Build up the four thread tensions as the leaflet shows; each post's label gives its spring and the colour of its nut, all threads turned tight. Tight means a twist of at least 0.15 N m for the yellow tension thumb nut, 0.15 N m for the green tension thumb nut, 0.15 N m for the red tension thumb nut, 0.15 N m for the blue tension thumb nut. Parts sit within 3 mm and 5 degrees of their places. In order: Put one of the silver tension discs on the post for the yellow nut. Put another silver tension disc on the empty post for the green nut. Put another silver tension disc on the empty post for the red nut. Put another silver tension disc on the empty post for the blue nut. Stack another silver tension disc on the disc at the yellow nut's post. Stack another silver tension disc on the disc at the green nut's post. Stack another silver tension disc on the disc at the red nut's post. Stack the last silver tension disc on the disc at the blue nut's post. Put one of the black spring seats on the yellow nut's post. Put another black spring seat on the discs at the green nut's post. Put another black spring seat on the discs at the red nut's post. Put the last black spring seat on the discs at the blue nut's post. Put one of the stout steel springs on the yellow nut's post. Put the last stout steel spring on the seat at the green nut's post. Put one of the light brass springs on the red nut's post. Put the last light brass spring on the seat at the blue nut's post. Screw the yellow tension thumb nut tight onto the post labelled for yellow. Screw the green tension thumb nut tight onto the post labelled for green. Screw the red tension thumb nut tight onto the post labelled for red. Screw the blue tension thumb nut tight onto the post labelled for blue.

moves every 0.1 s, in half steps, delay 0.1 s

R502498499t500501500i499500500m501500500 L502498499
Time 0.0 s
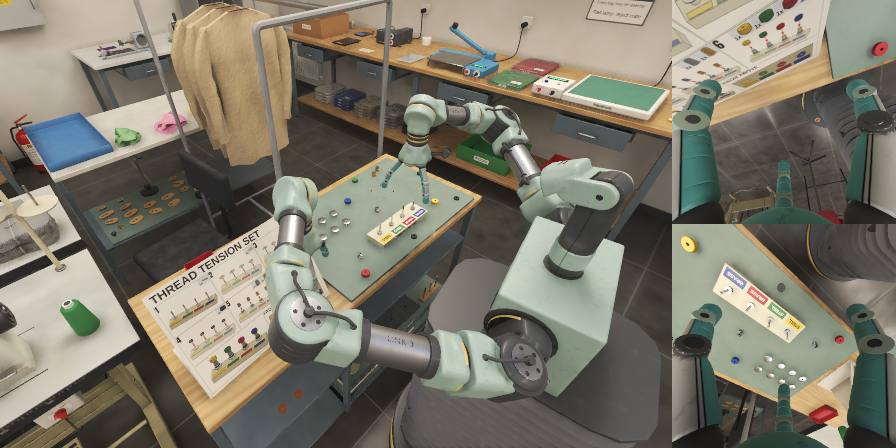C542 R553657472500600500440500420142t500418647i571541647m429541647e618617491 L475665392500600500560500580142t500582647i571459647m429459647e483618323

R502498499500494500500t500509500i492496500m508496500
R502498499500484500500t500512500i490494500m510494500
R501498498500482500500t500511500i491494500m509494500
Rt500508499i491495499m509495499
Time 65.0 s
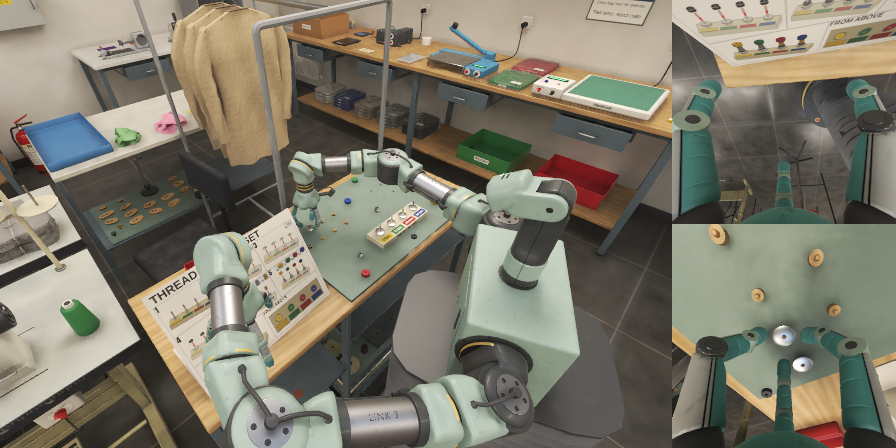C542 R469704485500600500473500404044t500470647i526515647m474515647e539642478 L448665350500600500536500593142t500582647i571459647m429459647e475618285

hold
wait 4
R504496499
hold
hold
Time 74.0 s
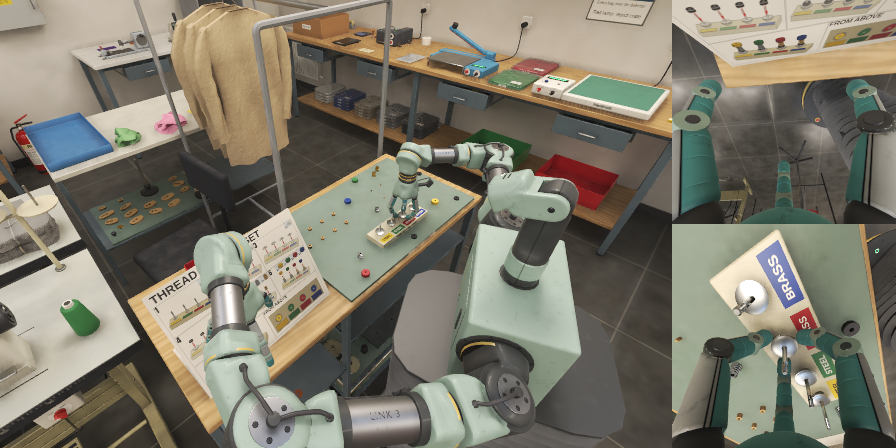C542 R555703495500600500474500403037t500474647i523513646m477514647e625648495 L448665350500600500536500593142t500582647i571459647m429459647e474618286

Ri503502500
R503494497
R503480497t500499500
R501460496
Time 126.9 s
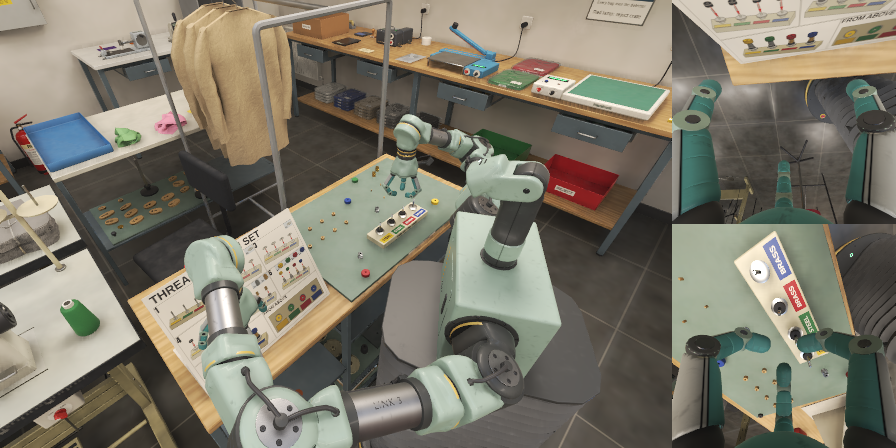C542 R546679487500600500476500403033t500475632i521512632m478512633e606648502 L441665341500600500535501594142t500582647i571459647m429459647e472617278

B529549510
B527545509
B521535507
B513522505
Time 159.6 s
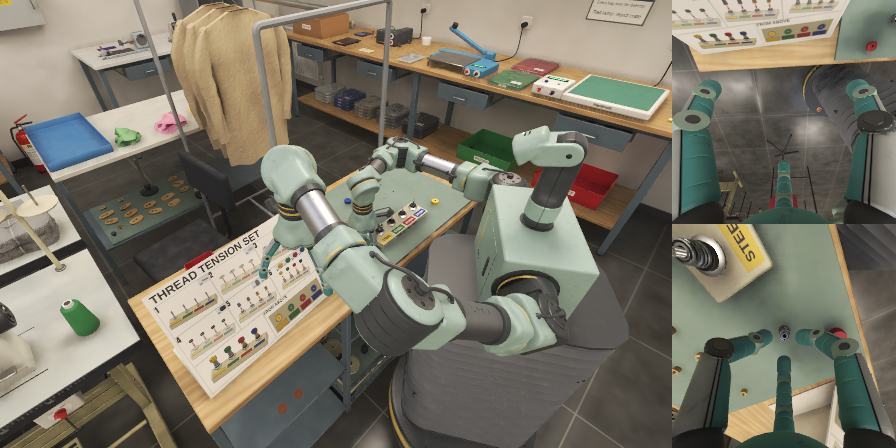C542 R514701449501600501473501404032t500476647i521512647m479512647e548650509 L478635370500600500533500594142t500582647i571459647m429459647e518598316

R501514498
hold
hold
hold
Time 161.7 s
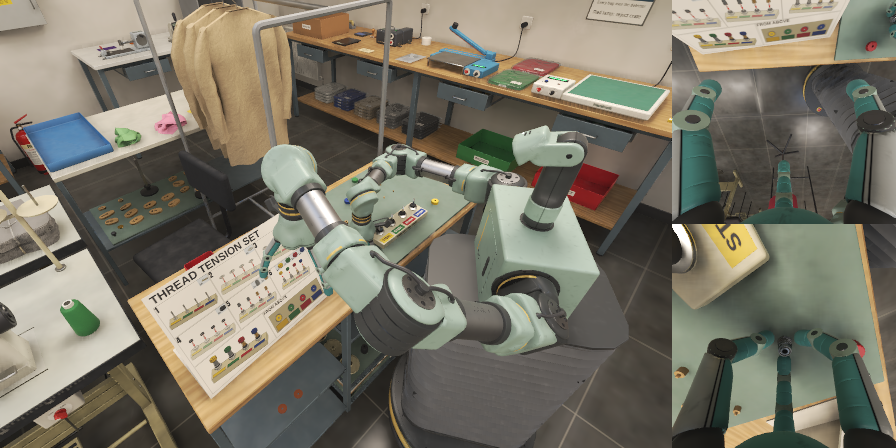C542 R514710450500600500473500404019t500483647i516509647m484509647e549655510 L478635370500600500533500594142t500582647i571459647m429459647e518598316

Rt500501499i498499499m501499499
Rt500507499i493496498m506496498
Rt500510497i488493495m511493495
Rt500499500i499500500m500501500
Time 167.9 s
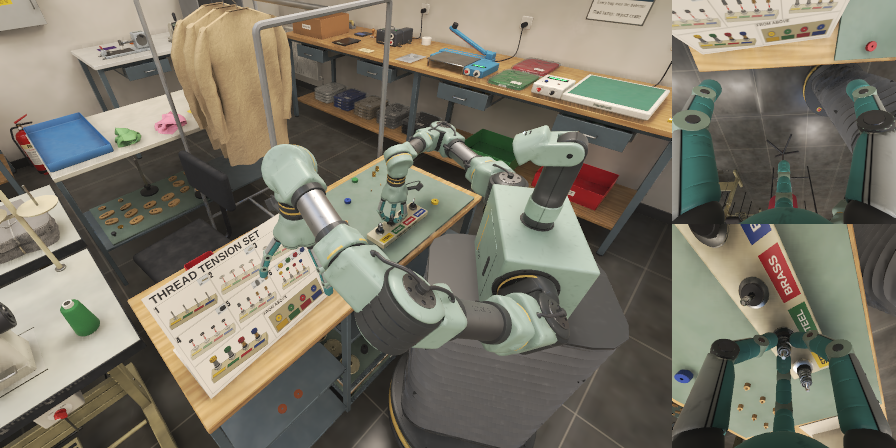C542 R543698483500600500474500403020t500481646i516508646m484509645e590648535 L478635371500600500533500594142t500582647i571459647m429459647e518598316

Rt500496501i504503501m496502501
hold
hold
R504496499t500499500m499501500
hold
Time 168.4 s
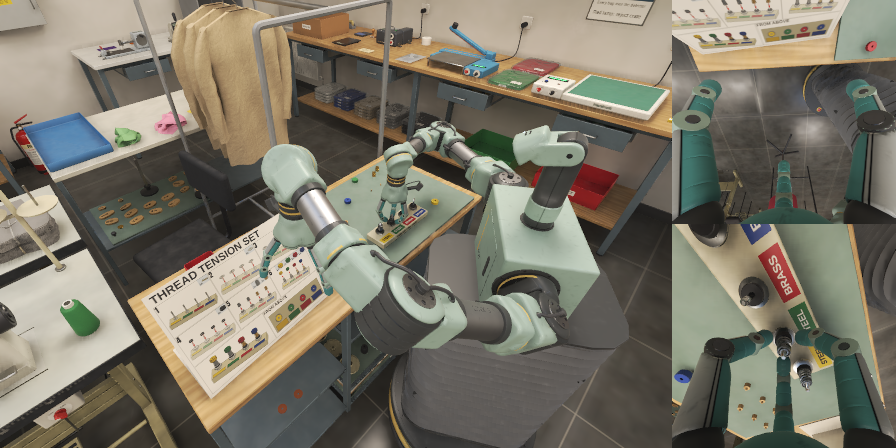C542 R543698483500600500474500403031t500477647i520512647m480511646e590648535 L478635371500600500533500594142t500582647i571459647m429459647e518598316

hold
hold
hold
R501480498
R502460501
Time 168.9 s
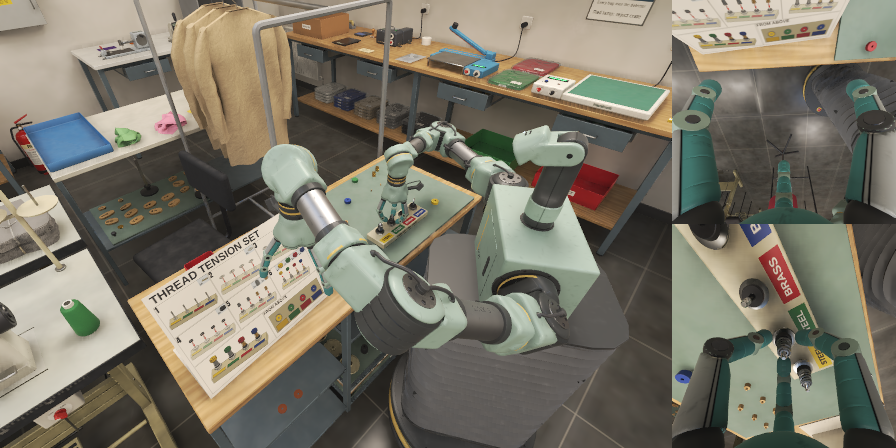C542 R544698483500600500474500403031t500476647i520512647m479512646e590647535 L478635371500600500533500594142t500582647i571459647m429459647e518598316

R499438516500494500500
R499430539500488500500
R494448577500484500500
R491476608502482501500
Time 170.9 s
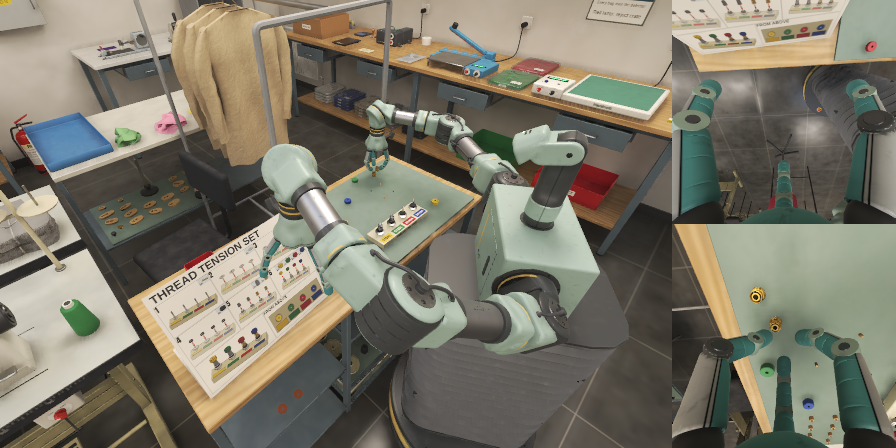C542 R535700572500600499519499402031t500476647i520512647m479512646e597643537 L478635371500600500533500594142t500582647i571459647m429459647e518598316

R500520508
hold
R501502498502498501500
hold
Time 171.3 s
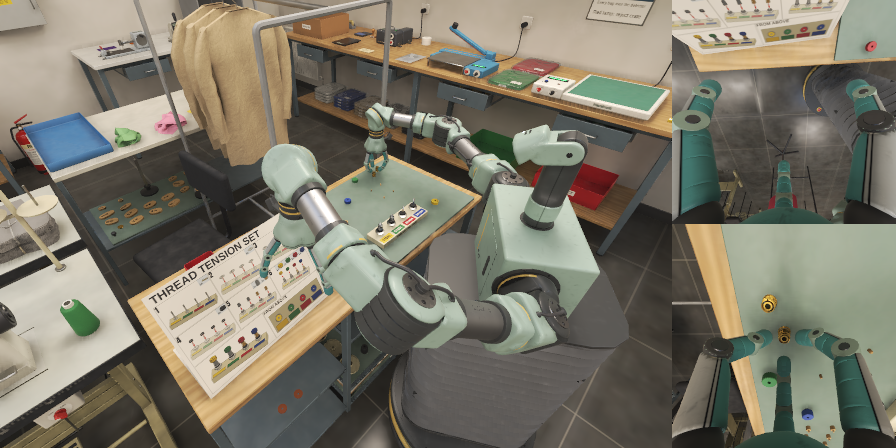C542 R535703573500600500524500403031t500476647i520512647m479512646e596644537 L478635371500600500533500594142t500582647i571459647m429459647e518598316

hold
hold
R501506496
R501516496
R501526496
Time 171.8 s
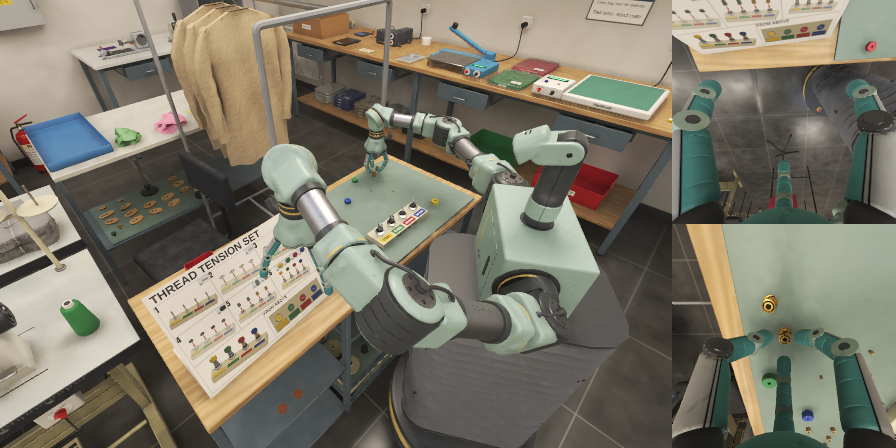C542 R535704573500600500524500403031t500476647i520512647m479512646e596645537 L478635371500600500533500594142t500582647i571459647m429459647e518598316

R501530496
R503526497
R503518497t500504500i496498500m503499500
R503510497500498500500t500512500i490494500m509495500
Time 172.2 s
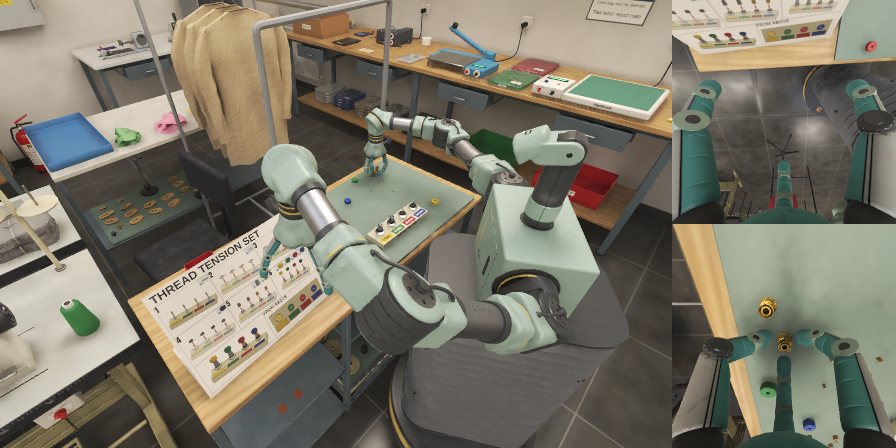C542 R535709573500600500524500403031t500476647i520512647m479512646e596647537 L478635371500600500533500594142t500582647i571459647m429459647e518598316

R501502496500496500500m509495500
Rt500505500i495497500m508495500
Rt500501500i496498499
Rt500504498i494497497m504497498
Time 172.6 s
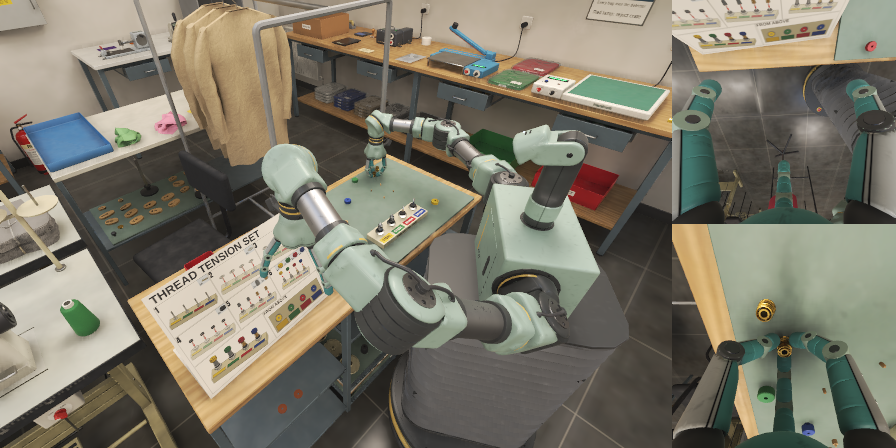C542 R535710573500600500526500403015t500485647i514508648m486508647e596647537 L478635371500600500533500594142t500582647i571459647m429459647e518598316

Rt500509496i489494494m508495495
Ri489494494
hold
Rt500508496m508495495
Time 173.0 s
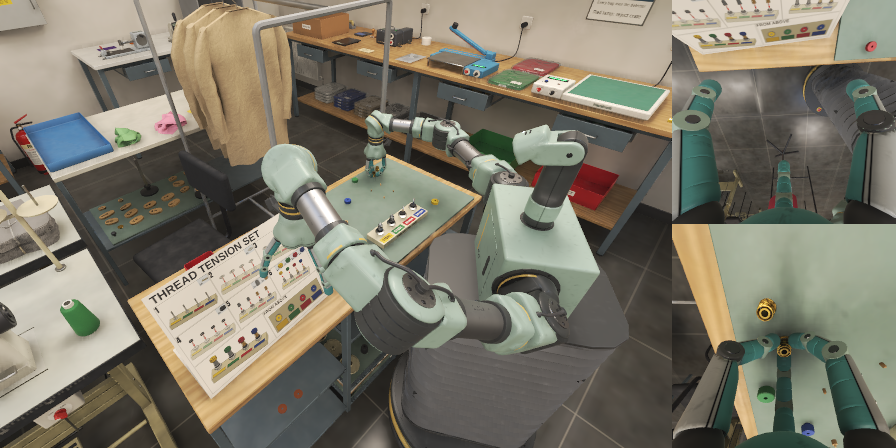C542 R535710573500600500526500403012t500486647i512507647m487507646e596647537 L478635371500600500533500594142t500582647i571459647m429459647e518598316

hold
Ri490493494
Rt500508496m509495495
Ri489493494
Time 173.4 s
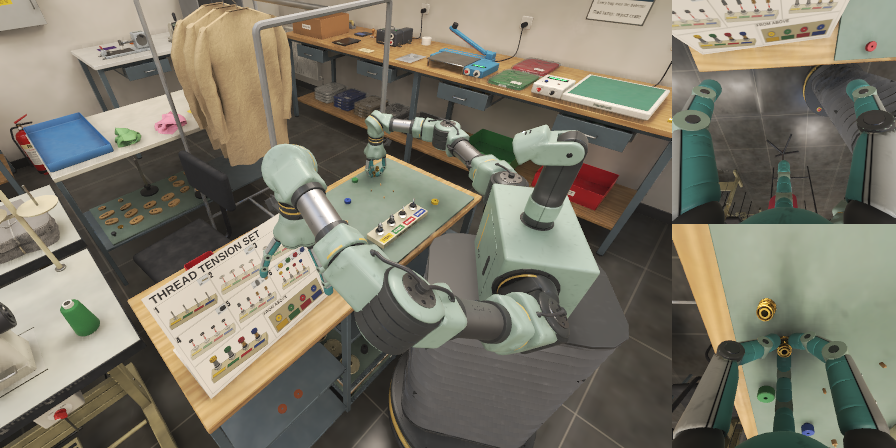C542 R535710573500600500526500403012t500487646i512507647m487507646e596647537 L478635371500600500533500594142t500582647i571459647m429459647e518598316

Rt500509496
Ri489492494m509494495
Rm510494495
Ri488492493
Rt500510495m510494494
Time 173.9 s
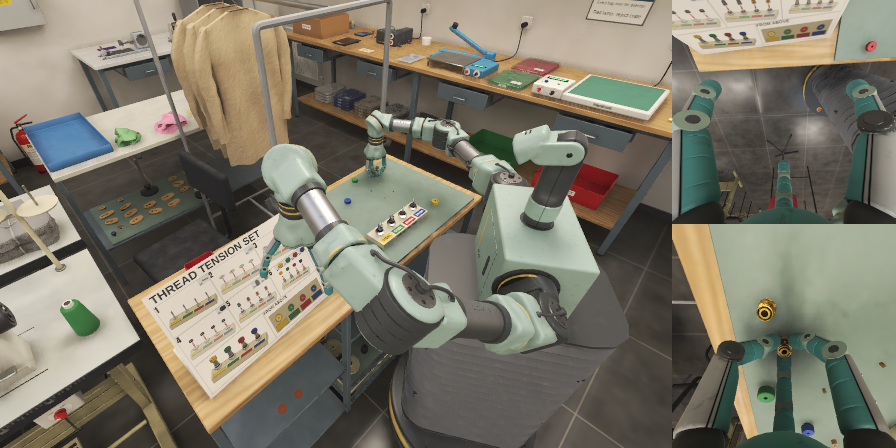C542 R535710573500600500526500403012t500487646i512507647m487507646e596647537 L478635371500600500533500594142t500582647i571459647m429459647e518598316

hold
R503492497m511494494
R503484497i487491492
R504466493500504500500m511493494
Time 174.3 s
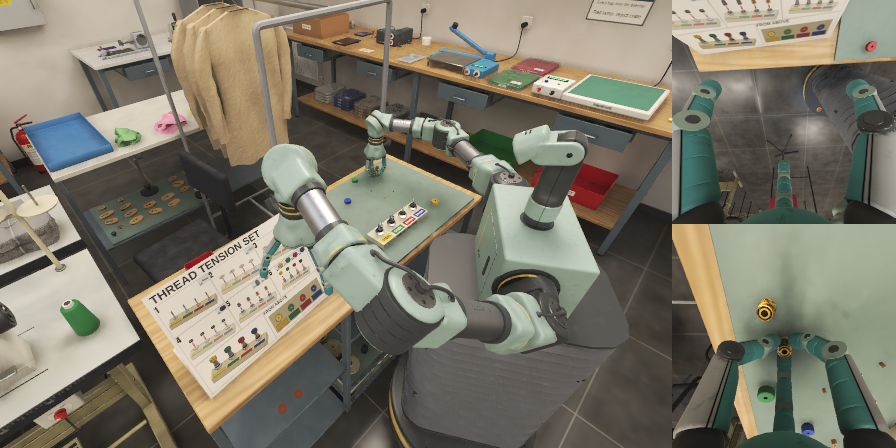C542 R535709573500600500526500403012t500487646i513507647m488508646e596647537 L478635371500600500533500594142t500582647i571459647m429459647e518598316

R504440485500510500500t500511495
R510428459500516500500
R519430420500520500500
R529444386500520500500
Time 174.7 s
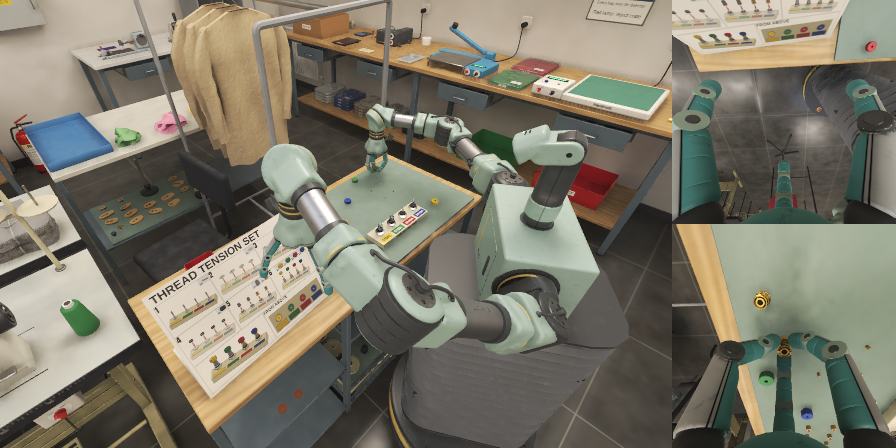C542 R536700568500600500519500402012t500487646i513507647m487507646e600643538 L478635371500600500533500594142t500582647i571459647m429459647e518598316

R536458363500520500500
R540466355500522500500
R539470353500522500500
R539470353500522500500
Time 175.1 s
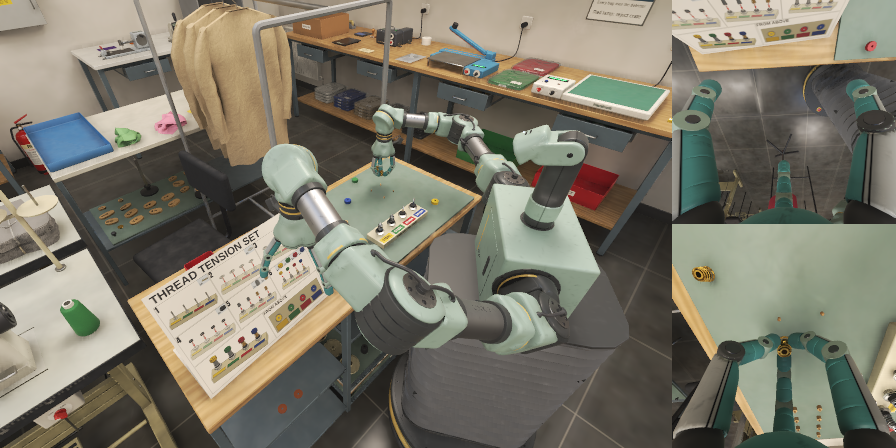C542 R542694546500600501507501400012t500487646i513507647m487507646e612643539 L478635371500600500533500594142t500582647i571459647m429459647e518598316

R537470352498522499500
R539470353498522499500
R539470353498522499500
R538472355498520499500
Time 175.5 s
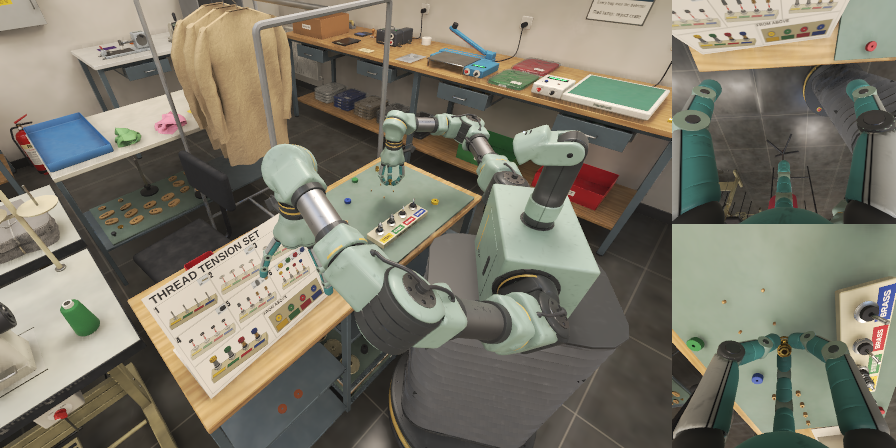C542 R548689523500600501495501400012t500487646i513507647m487507646e615643539 L478635371500600500533500594142t500582647i571459647m429459647e518598316

R538472357498520499500e473486498
R535478366496522499500
R530488384498522499500
R522504411498522499500
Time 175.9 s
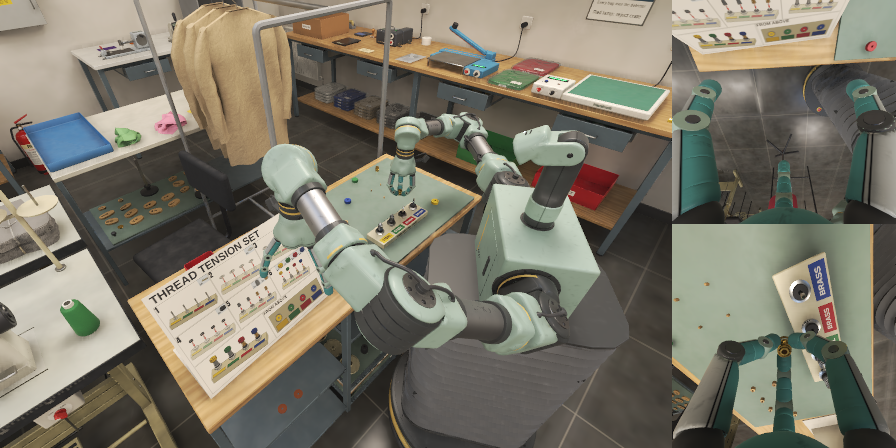C542 R554686501500600501483501401012t500487646i513507647m487507646e611641539 L478635371500600500533500594142t500582647i571459647m429459647e518598316

R514518444498520499500
R508522471498518499500
R503516488
hold
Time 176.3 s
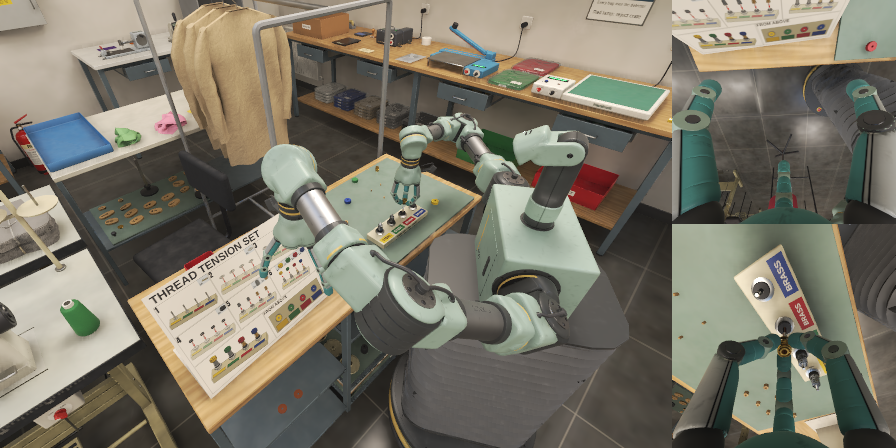C542 R555689495500600500473500404012t500487646i513507647m487507646e608642539 L478635371500600500533500594142t500582647i571459647m429459647e518598316

hold
hold
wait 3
R500500500
R500504500
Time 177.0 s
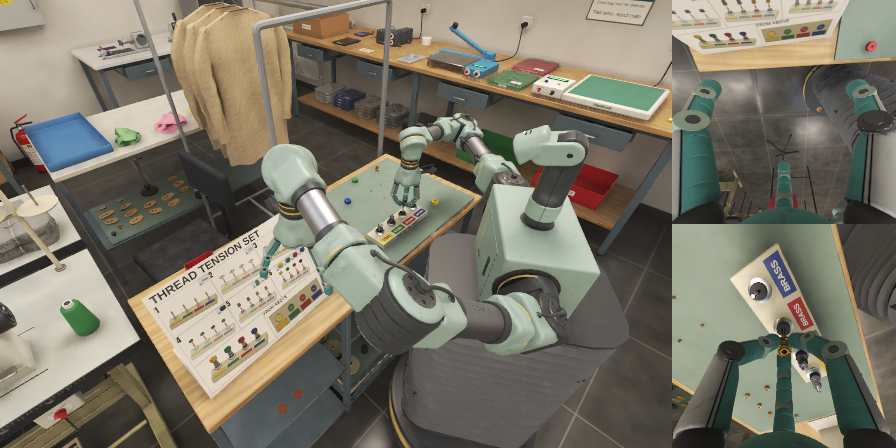C542 R555690495500600500473500404012t500487646i513507647m487507646e608643539 L478635371500600500533500594142t500582647i571459647m429459647e518598316

R500506500
R501508498
hold
R502504499
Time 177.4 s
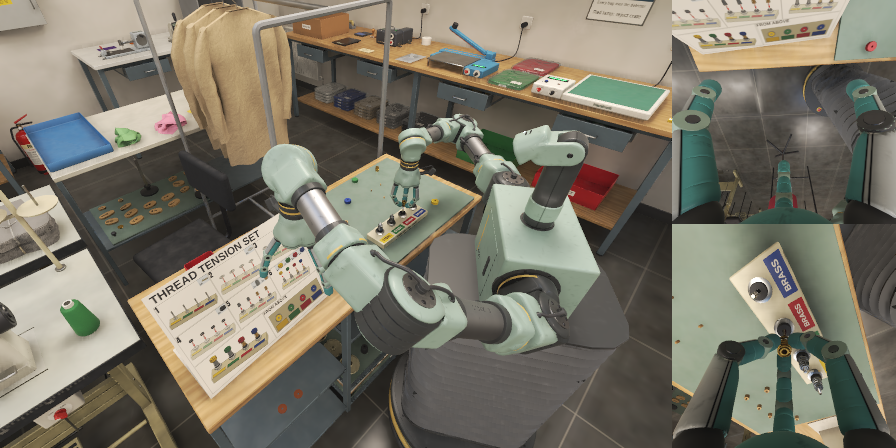C542 R555691495500600500473500404012t500487646i513507647m487507646e608643539 L478635371500600500533500594142t500582647i571459647m429459647e518598316

R502500499
hold
hold
R501506498t501511494i487490492m510493494
R501514498
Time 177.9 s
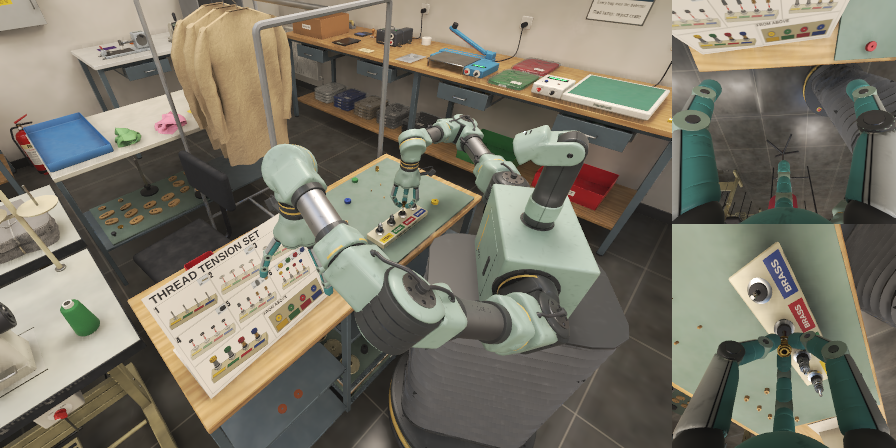C542 R555692495500600500473500404012t500487646i513507647m487507646e609643539 L478635371500600500533500594142t500582647i571459647m429459647e518598316

R502524499
R503526497
R503524497
R501518498
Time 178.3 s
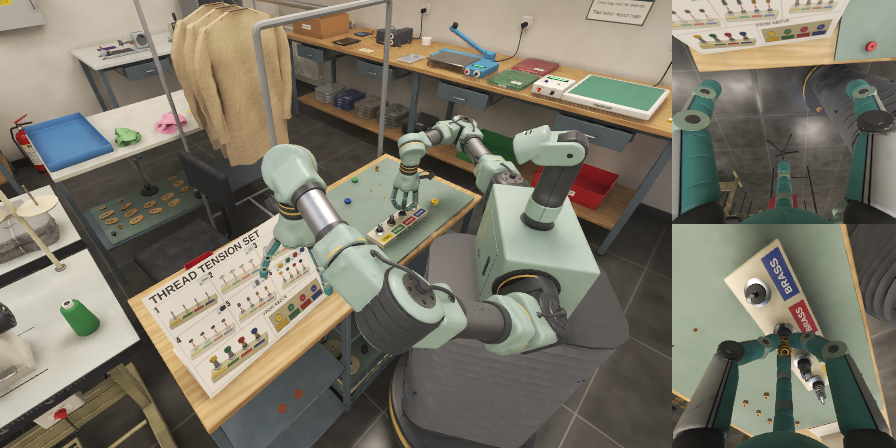C542 R555696495500600500473500404012t500487646i513507647m487507646e609645539 L478635371500600500533500594142t500582647i571459647m429459647e518598316

R502512499
R502506499t500508496i490492494m508495496
R502502499500498500500t500503499i497497498m503498499
R501500498500496500500t500499500i501500500m499500500
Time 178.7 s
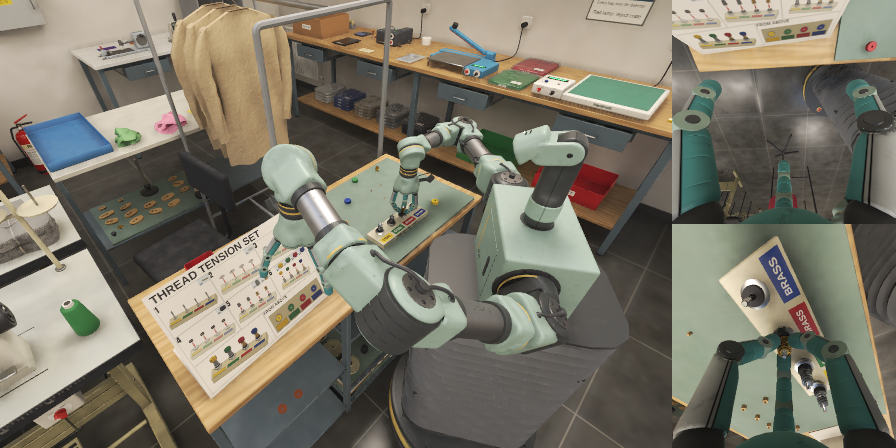C542 R555698495500600500473500404013t500486646i513507647m487507646e609646539 L478635371500600500533500594142t500582647i571459647m429459647e518598316

Rt500498500i502501500m498501500
Rt500497500i503502500m497502500
Rt500496500i503502500m496502500
Rt500492500i506504500m494503500
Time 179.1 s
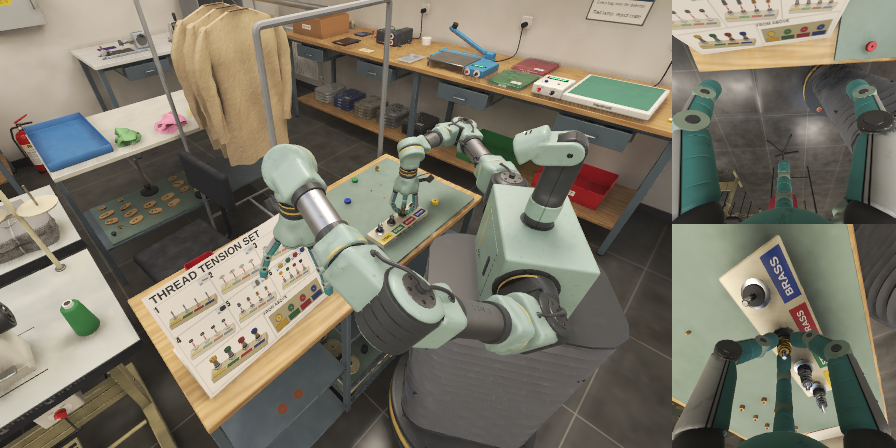C542 R555698495500600500474500403019t500483647i516509647m484509646e609646539 L478635371500600500533500594142t500582647i571459647m429459647e518598316

hold
hold
R502478499
R502460501
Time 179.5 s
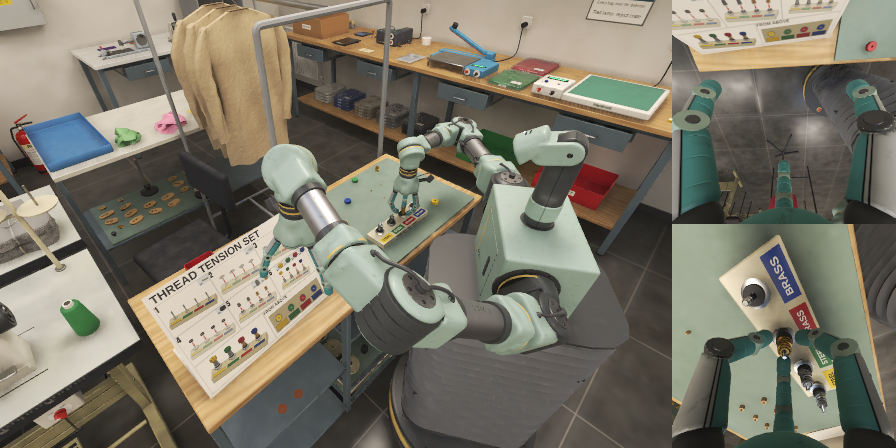C542 R555698495500600500474500403031t500476647i520512647m480511646e609646539 L478635371500600500533500594142t500582647i571459647m429459647e518598316

R499438516
R495430540
R488448576
R484476606
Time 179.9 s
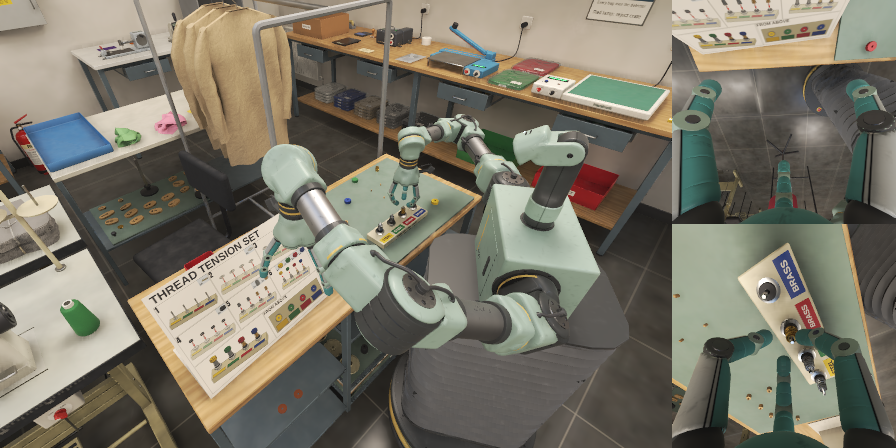C542 R554688500500600500474500403031t500476647i521512647m479511646e611643539 L478635371500600500533500594142t500582647i571459647m429459647e518598316

R481500628
R480512638
R480514638502502501500m500501500
R480516638
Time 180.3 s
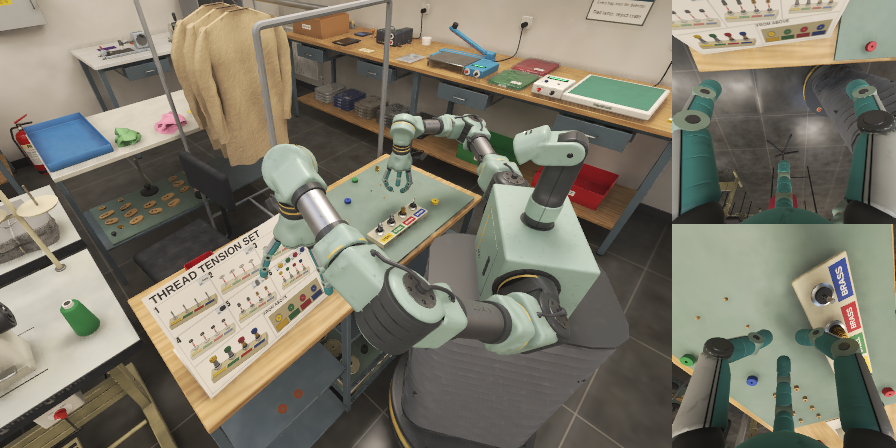C542 R550689522500600499474499403031t500476647i521512647m479512646e617644539 L478635371500600500533500594142t500582647i571459647m429459647e518598316

R478516637
R478516637
R478514637
R478514637e459492498
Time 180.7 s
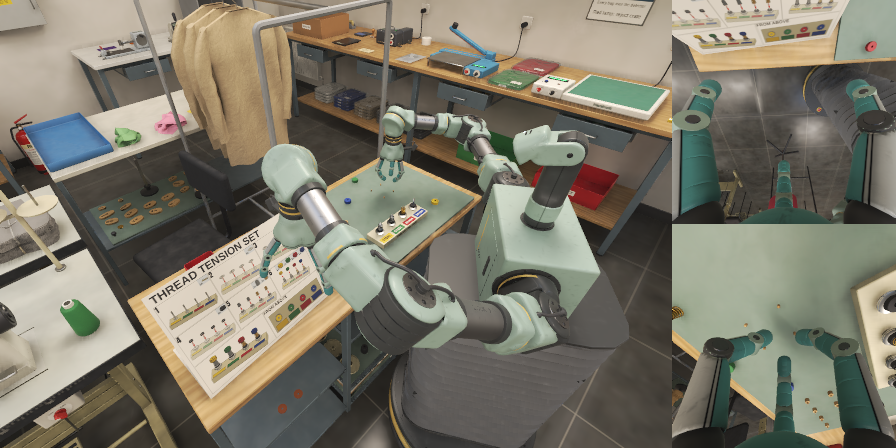C542 R546692544500600499473499404032t500476647i521512647m480512646e616644539 L478635371500600500533500594142t500582647i571459647m429459647e518598316

R478514637
R477514637
R478514631
R480516625
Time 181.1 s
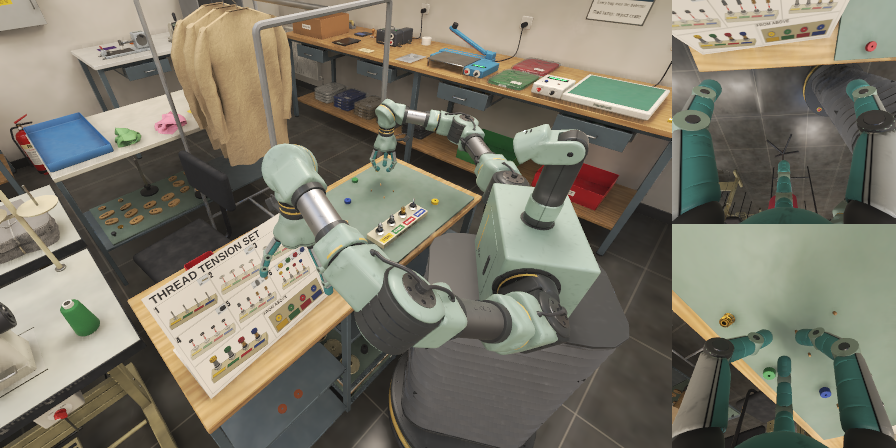C542 R543695567500600499473499404032t500476647i521512647m480512646e607643538 L478635371500600500533500594142t500582647i571459647m429459647e517598316

R483522608502502501500
R485526585
R491530552
R495528526
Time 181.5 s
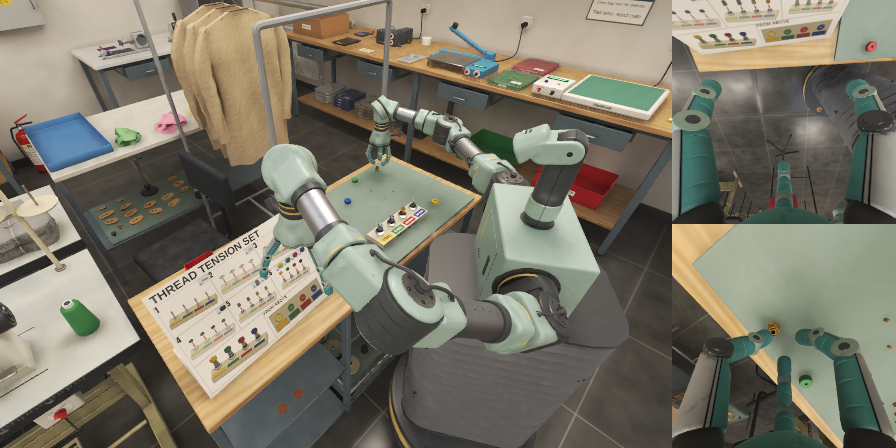C542 R540700583500600499473499404032t500476647i521512647m480512646e593644536 L478635371500600500533500594142t500582647i571459647m429459647e517598316

R498520508
R500510500
R501502498
hold
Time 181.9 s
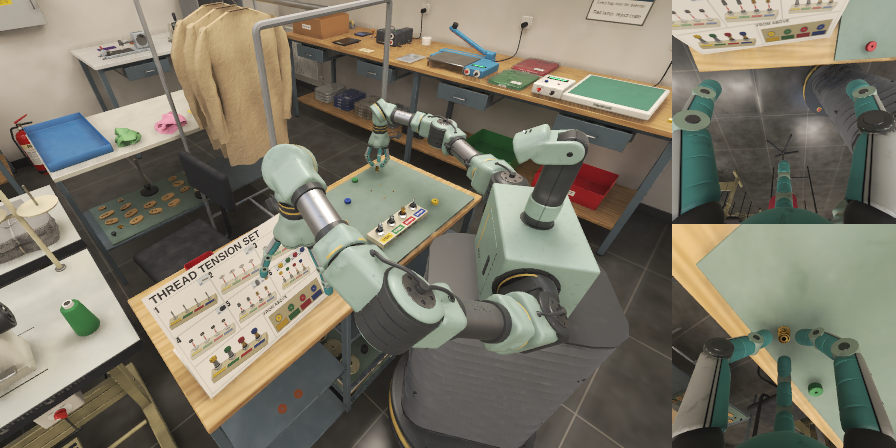C542 R540703584500600500473500404032t500476647i521512647m480512646e592645536 L478635371500600500533500594142t500582647i571459647m429459647e518598316

hold
R501506496
R503516497
R503526497
R502532499
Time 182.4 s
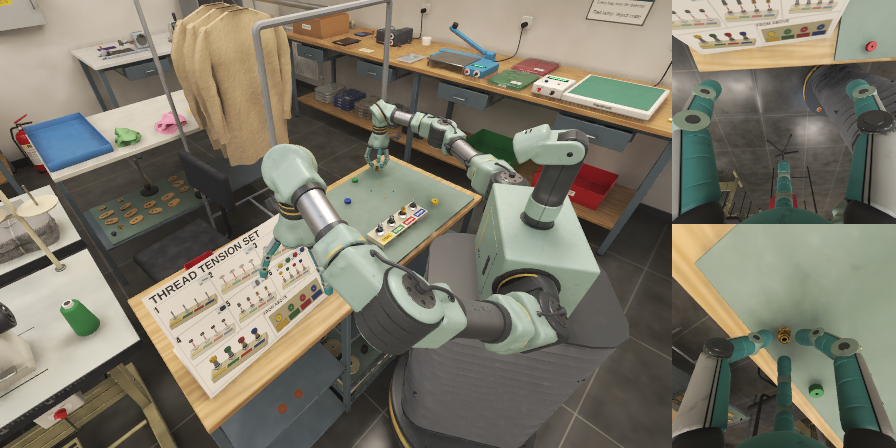C542 R540704584500600500473500404032t500476647i521512647m480512646e592646536 L478635371500600500533500594142t500582647i571459647m429459647e518598316

R502528499
R503520497t500504500i496498499m503498500
R501508496500498500500t500512500i490494499m509494500
R501500496500496500500i490494500m509494500
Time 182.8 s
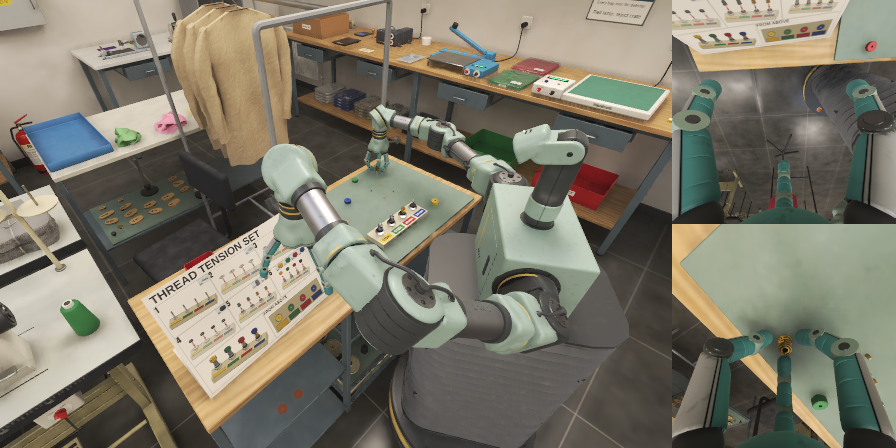C542 R540709584500600500473500404028t500478647i519511647m481512646e591648536 L478635371500600500533500594142t500582647i571459647m429459647e518598316

Rt500502499i497498499m503498499
R503496497t500505497i492496496m507496496
Rt500509495i488493493m512493493
Rt500511495i486492493m513493493
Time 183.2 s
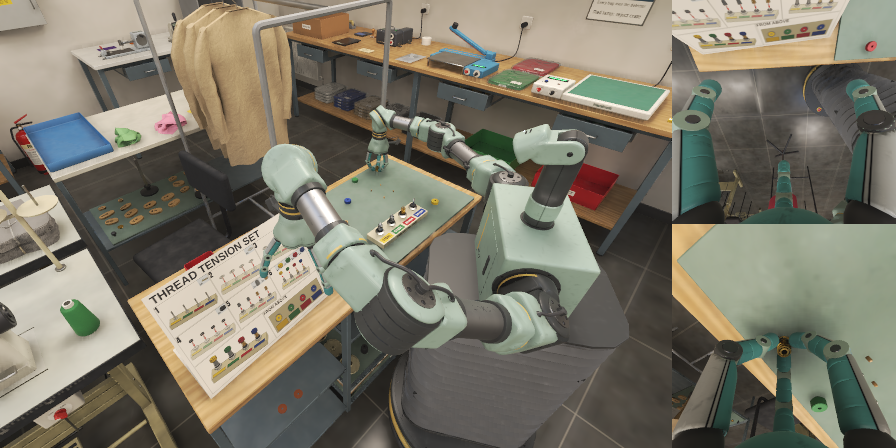C542 R540710584500600500474500403014t500485646i513507646m487508645e591648536 L478635371500600500533500594142t500582647i571459647m429459647e518598316

hold
Rt500509496
R501496496
hold
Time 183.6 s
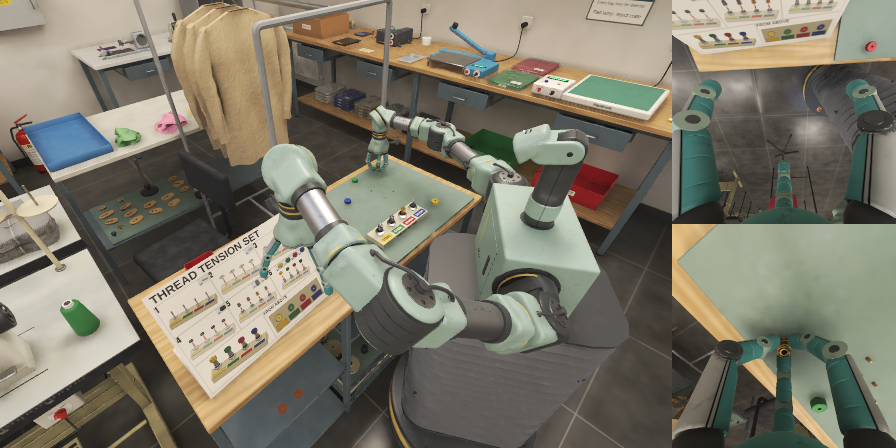C542 R540710584500600500474500403012t500486646i512507646m487507645e591648536 L478635371500600500533500594142t500582647i571459647m429459647e518598316

R501494496
R501488496
R504470495
R504446493
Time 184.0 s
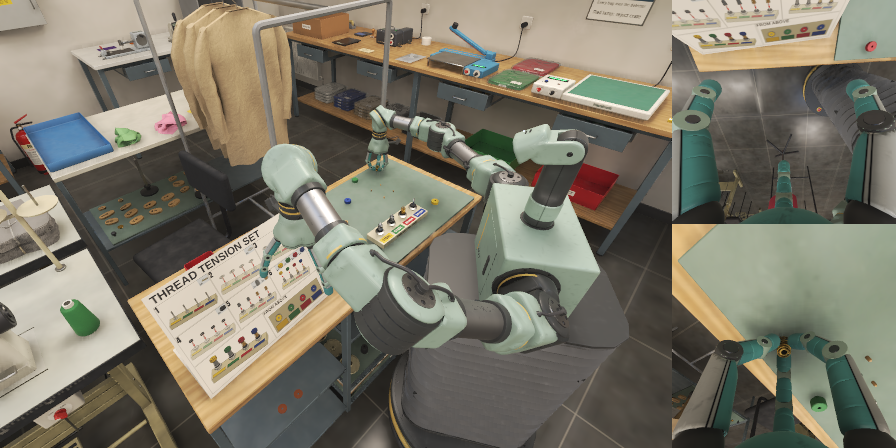C542 R540708584500600500474500403012t500486646i512507646m487507645e591648536 L478635371500600500533500594142t500582647i571459647m429459647e518598316

R509434476
R517438449
R529448423
R536460400
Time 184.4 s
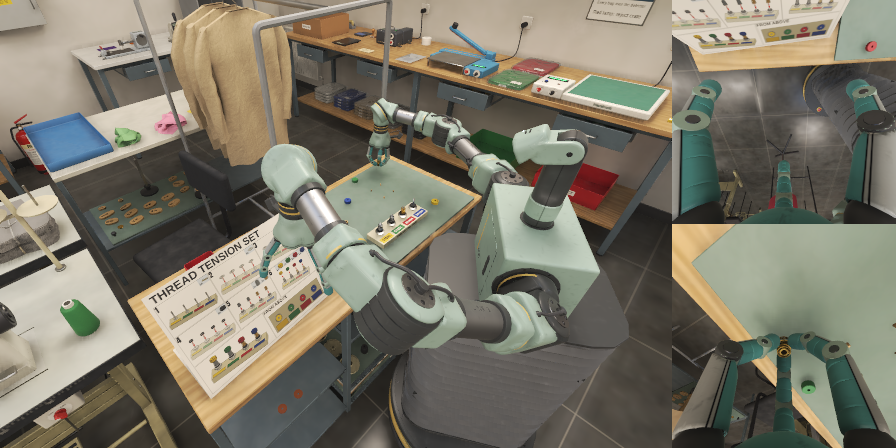C542 R542699578500600500474500403012t500486646i512507646m487507645e600644538 L478635371500600500533500594142t500582647i571459647m429459647e518598316

R542466385
R543470373
R545472367500502500500
R546472365
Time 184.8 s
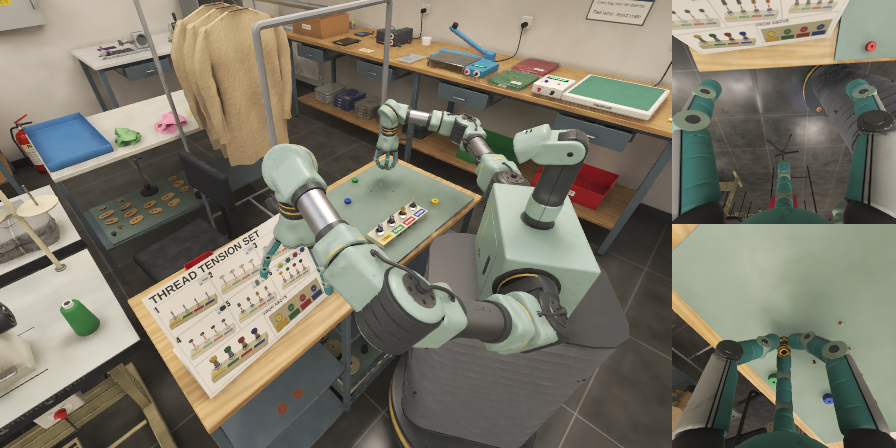C542 R548694560500600501474501403012t500486646i512507646m487507645e616644539 L478635371500600500533500594142t500582647i571459647m429459647e517598316

R546472365
R545472367
R545472367
R545472367
